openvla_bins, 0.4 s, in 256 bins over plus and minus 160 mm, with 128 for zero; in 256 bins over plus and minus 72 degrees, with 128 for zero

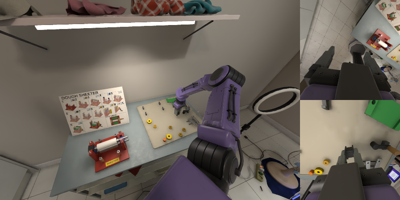R 234 106 857, 0 74 67, 83 -38 42, 25. L -559 126 224, 0 74 67, 74 -45 50, 94. Base. Head -42 42. Camera 718, 0 -74 -67

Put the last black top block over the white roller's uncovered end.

90 103 74 128 130 130 42 128 128 128 128 128 128 255 128 128 128 128 128
